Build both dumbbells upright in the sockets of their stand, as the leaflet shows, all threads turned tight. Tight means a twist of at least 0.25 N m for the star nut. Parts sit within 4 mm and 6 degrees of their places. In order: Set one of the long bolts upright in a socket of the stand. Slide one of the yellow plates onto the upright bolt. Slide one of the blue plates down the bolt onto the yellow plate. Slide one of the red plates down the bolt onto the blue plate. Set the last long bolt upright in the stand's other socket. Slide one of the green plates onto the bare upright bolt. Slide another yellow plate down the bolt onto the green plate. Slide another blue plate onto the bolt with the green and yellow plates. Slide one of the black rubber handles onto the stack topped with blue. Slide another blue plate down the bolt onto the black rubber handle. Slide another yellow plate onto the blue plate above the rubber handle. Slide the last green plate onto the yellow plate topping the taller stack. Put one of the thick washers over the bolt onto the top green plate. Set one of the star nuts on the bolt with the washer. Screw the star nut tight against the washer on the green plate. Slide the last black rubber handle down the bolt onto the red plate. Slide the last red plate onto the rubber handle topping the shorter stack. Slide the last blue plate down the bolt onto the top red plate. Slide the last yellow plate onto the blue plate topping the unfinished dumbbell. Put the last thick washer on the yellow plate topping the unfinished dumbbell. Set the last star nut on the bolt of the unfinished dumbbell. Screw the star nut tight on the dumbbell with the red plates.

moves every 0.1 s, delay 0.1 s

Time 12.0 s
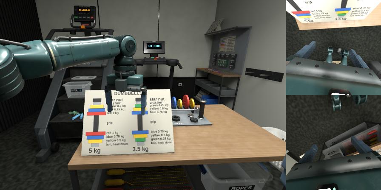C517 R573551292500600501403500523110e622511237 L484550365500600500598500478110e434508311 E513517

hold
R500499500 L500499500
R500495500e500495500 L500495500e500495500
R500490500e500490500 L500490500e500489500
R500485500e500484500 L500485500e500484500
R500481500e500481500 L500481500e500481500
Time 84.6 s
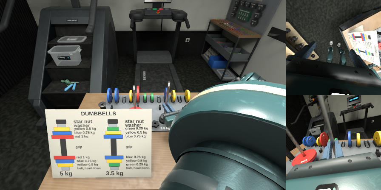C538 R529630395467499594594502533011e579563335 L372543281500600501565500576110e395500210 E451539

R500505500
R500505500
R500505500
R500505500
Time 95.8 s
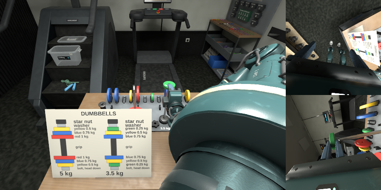C538 R530597388499500600498600500014e582543337 L372543281500600501565500576110e395500210 E451539

R500499500
hold
R500504500
R500512500
R500525500
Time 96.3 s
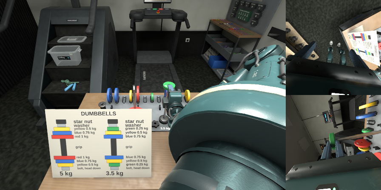C538 R530599388499500600498600500014e582543337 L372543281500600501565500576110e395500210 E451539

R500537500
R500546500
R500549500
R500550499
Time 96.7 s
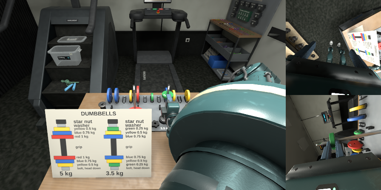C538 R530615389499499600498600501014e580556337 L372543281500600501565500576110e395500210 E451539

R500550499e486539495
R500548499e485536494
R499545500e484534493
R500538500
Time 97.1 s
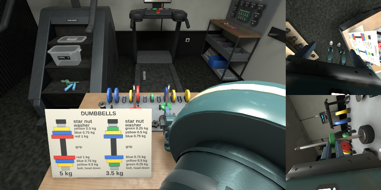C538 R530635389499499600498600501014e575572334 L372542280500600501565500576110e396500210 E451539

R500526500
R500514500
R500506499
hold
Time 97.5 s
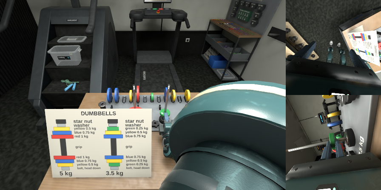C538 R530645389499500600498600500014e570581332 L372542281500600501565500576110e396500210 E451539

hold
hold
R500499500500500500540
R500499500500500500540
R500500500501500500540
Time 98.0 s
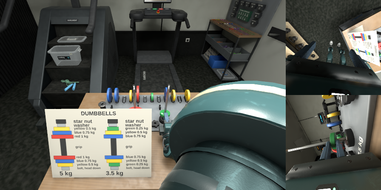C538 R530645389499500600498600500022e570581332 L372542281500600501565500576110e396500210 E451539

R500500500501500500533
hold
hold
hold
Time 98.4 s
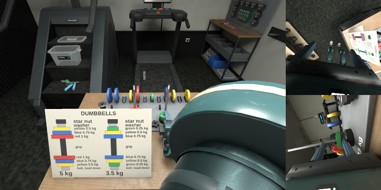C538 R530646389499500600498600500055e570582331 L372542281500600501565500576110e396500210 E451539

hold
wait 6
R500499496
R500499489
R502499483500500501500
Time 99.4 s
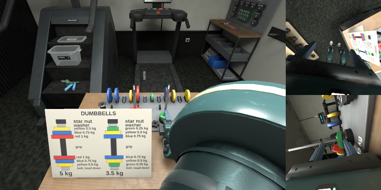C538 R530645388500500600498600500060e570582331 L372542281500600500565500576110e396500210 E451539

R505499481499501502500
R512499488496502504500
R522499501493504507500
R531497515491506512500
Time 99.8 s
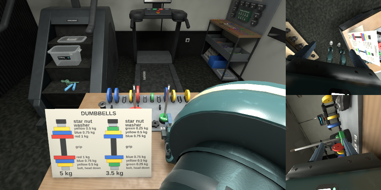C538 R534645382501503600493600497060e572580331 L372542281500600501565500576110e396500210 E451539

R537495526489509516500
R538493533487511519500
R535490538487513520500
R529488541488514521500
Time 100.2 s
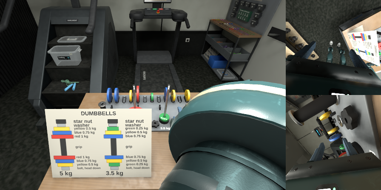C538 R548643393511521597469593483060e578568334 L372542281500600501565500576110e396500210 E451539

R523487544489515522500
R517487546490516523500
R512487547490517523500
R506488544490517524500
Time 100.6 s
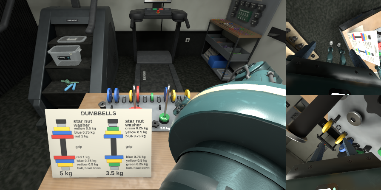C538 R557637412521541589437575480060e581555337 L372542281500600501565500576110e396500210 E451539

R501489541490516524500
R496491535490515525500
R492495528490515526500
R489500519489513527500
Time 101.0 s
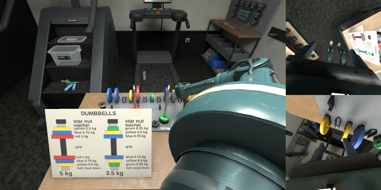C538 R557633428521561576411545489060e579552338 L372542281500600501565500576110e396500210 E451539

R486505508488511527500
R486508498489508525500
R487510489491505522500
R492508489494503516500
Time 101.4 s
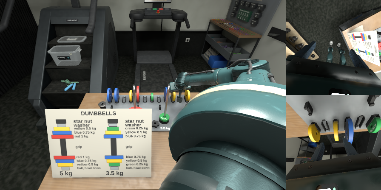C538 R551635431505578563400508498060e577553339 L372542281500600501565500576110e396500210 E451539

R496505493
hold
hold
hold
hold
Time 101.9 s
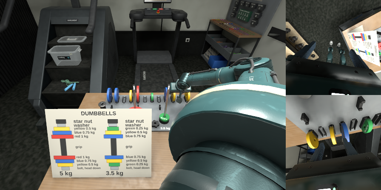C538 R550637429498580560400498500060e578552339 L372542281500600501565500576110e396500210 E451539

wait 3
R500505503499500500472
R500509506
R499513508
R500514509
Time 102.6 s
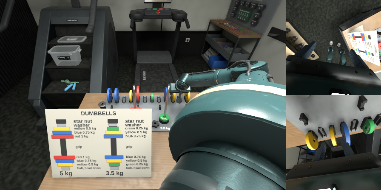C538 R550639430498581559400498500045e577554339 L372542281500600501565500576110e396500210 E451539

R499516510
R500516512e484518504
R500515511
R500511510
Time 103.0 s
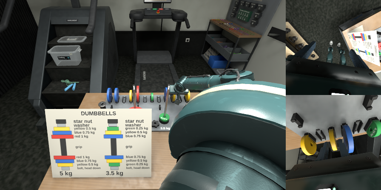C538 R550646435498581559400498500032e572562340 L372542281500600501565500576110e396500210 E451539

R500507505
hold
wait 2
R500500500500500500468
hold
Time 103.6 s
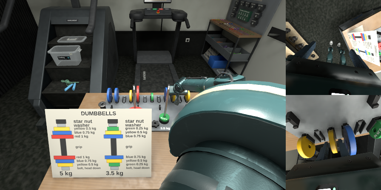C538 R550648437498581559400498500032e568566341 L372542281500600501565500576110e396500210 E451539

hold
hold
hold
hold
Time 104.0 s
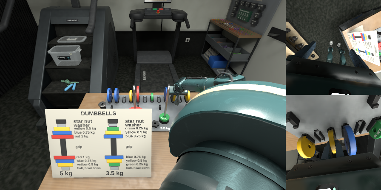C538 R550648437498581559400498500014e568566341 L372542281500600501565500576110e396500210 E451539

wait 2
R500496500
R500488500
R500474500500499498500
R501460500500497493500
R501451498499493487500
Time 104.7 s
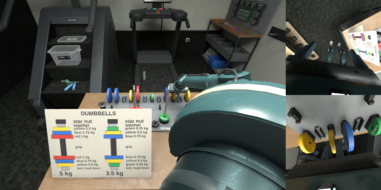C538 R549642436499581558400500499014e570563341 L372542280500600500565500576110e395500210 E451539

R500446497498490480500
R498445495499487475500
R493445493501486473500
R489446489503485473500
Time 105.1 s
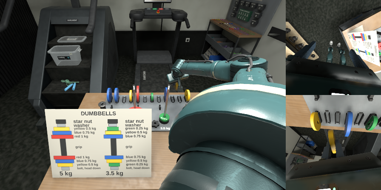C538 R549621434515580558406530483014e575552341 L372542281500600500565500576110e396500210 E451539

R484448486505484473500
R479451482508483474500
R474455479510483476500
R471460475513482478500
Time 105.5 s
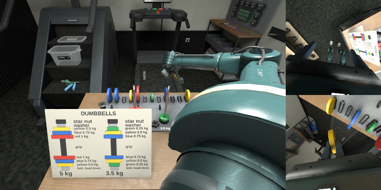C538 R542600428529566569429563469014e578545339 L372542281500600500565500576110e396500210 E451539

R469466471515481479500
R469473467516481480500
R471478463518481482500
R476486459519481483500
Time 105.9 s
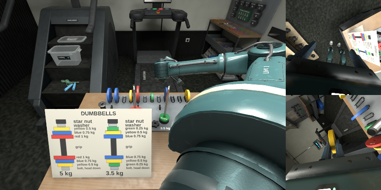C538 R530588415524541588460587470014e581541338 L372542281500600500565500576110e396500210 E451539

R483493456520481483500
R494501456519483484500
R507507458517486486500
R514510466513490489500
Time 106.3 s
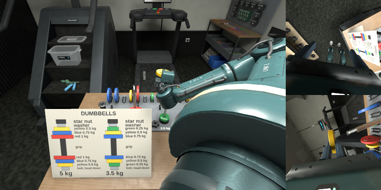C538 R525586397506512599487599489014e583538336 L372542281500600500565500576110e396500210 E451539

R515508477509493492500
R511505487506497495500
hold
hold
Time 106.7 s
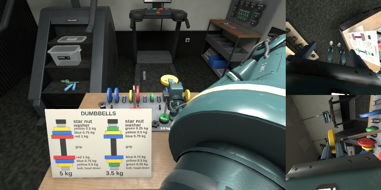C538 R530590388499500600497600500014e584536335 L372542281500600500565500576110e395500210 E451539

hold
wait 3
R500501499
R500503499
R501504499501499500500
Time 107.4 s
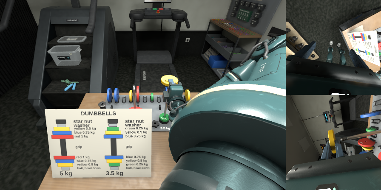C538 R530590388499500600497600500014e584537335 L372542281500600500565500576110e396500210 E451539

R501504499
R500504499
R500503500
R500503500
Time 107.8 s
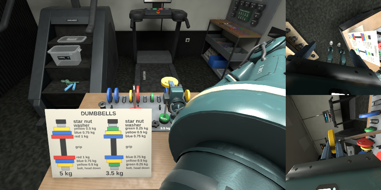C538 R530592388498500600497600500014e583538336 L372542281500600500565500576110e395500210 E451539

R500504500
R500504499502500500500
R500504499
R500504500
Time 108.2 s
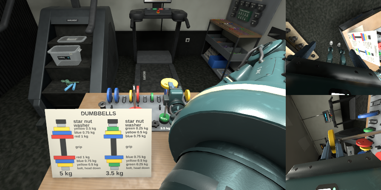C538 R530594388498499600497600501014e583540336 L372542281500600500565500576110e396500210 E451539

R500503500
hold
hold
R500499500
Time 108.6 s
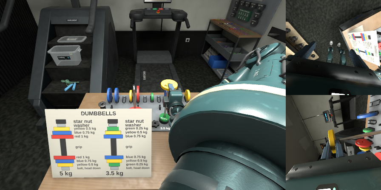C538 R530596388498499600498600501014e583542336 L372542281500600500565500576110e396500210 E451539

hold
R500500500
R500507499
R500517499
R500531500
R500541501
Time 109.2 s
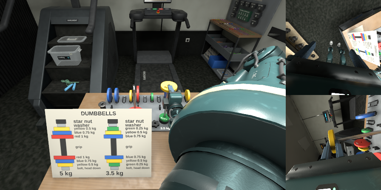C538 R530600388498499600498600501014e582545337 L372542281500600501565500576110e396500210 E451539

R500548500
R500550500e486539500
R499550500
R499548500
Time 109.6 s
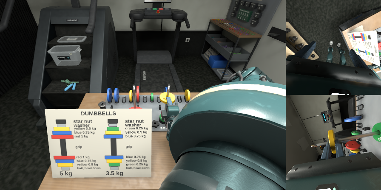C538 R530619389498499600498600501014e578561337 L372542281500600501565500576110e395500210 E451539

R500547499
R500542499
R500531500
R500520500
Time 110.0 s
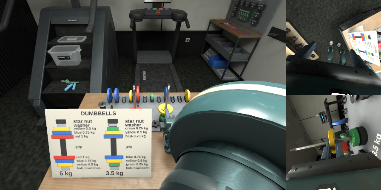C538 R530639389499499600497600501014e571576334 L372542281500600501565500576110e395500210 E451539

R501509500
hold
R500499500
hold
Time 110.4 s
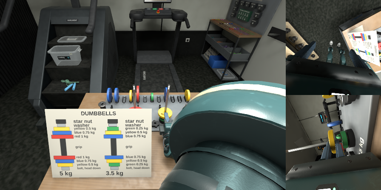C538 R530645389499499600497600501014e569581333 L372542281500600500565500576110e396500210 E451539

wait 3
R499497500
hold
R500498500
hold
hold
R500499500500500500516
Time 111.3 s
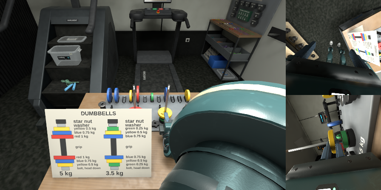C538 R530645389499499600497600501014e569580333 L372542281500600500565500576110e396500210 E451539

hold
hold
hold
hold
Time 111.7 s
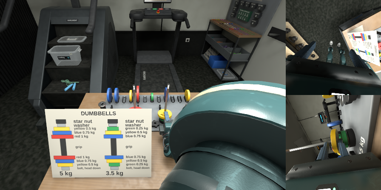C538 R530645389499500600497600500031e569580333 L372542281500600501565500576110e396500210 E451539

hold
R500499496
R500499488
R500499480
R500498474500500499500
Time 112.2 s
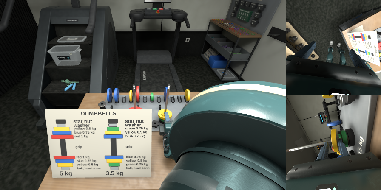C538 R530645387499500600498600500031e570580332 L372542280500600500565500576110e396500210 E451539

R498494478498498497500
R496486490496496494500
R492477505494493490500
R486468516491491484500
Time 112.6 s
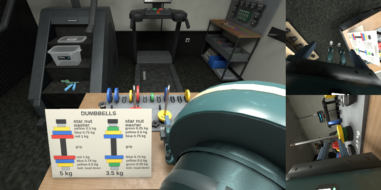C538 R529642380496502600502600498030e572578333 L372542281500600501565500576110e396500210 E451539

R480462521489488480500
R475461523488487478500
R471463524488486477500
R469467526487486475500
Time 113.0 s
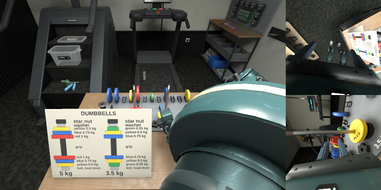C538 R522627387484520597529594486030e578558338 L372542281500600501565500576110e396500210 E451539

R470472528487486473500
R472478529487487473500
R478485531487488473500
R485492533486489472500
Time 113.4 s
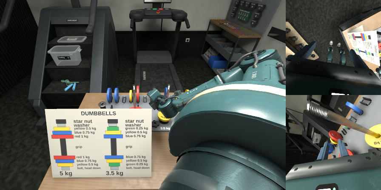C538 R509615399478544587565573479030e580546338 L372542281500600501565500576110e396500210 E451539

R495500535485490471500
R505507536484491471500
R515514536484493472500
R523518535485495474500e473516513
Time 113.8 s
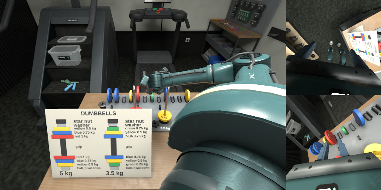C538 R506614413489568573590537479030e575550341 L372542281500600501565500576110e396500210 E451539

R525519529487496478500
R521514521491497484500
R514509512495499490500
hold
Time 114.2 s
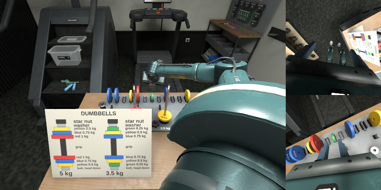C538 R515621426508580559598504481030e565556346 L372542281500600501565500576110e396500210 E451539

R502501501500500499500
hold
hold
hold
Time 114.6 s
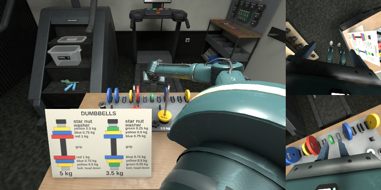C538 R517622427511581558598500481030e564557346 L372542281500600501565500576110e396500210 E451539

hold
R500500501
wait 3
B502502500
B508508500
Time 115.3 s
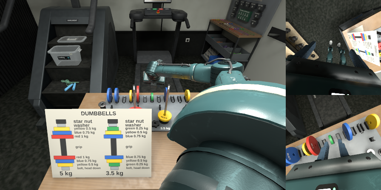C538 R517622427511581558598500481030e564557346 L372542281500600501565500576110e396500210 E451539

B515514500
B516514500
B510509501
R502501500 B507505508
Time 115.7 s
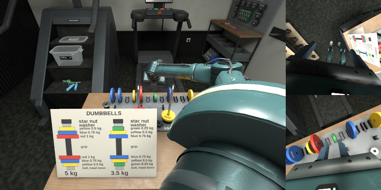C538 R517622427511581558598500481030e564557346 L372543281500600501565500576110e396500210 E451539

B510508524
B517514542
B522518554
B524519555
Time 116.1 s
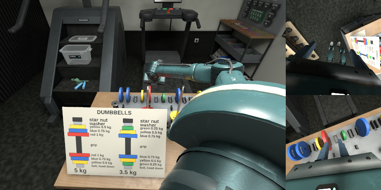C538 R516622427511581558598501481030e562557346 L372542281499600500565500576110e394500210 E451539

B520516546
B512510528
hold
hold
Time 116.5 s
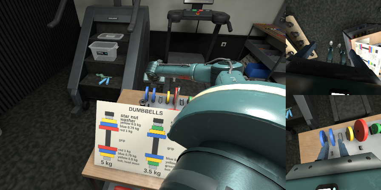C538 R517622427511581558598500481030e564557346 L372543281500600501565499576110e396500210 E451539

hold
hold
hold
hold
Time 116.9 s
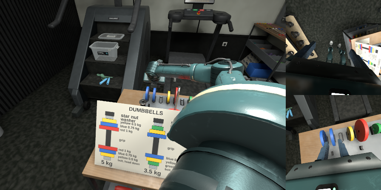C538 R517622427511581558598500481030e564557346 L372542281500600501565500576110e395500210 E451539

R500500500
hold
hold
R499505500
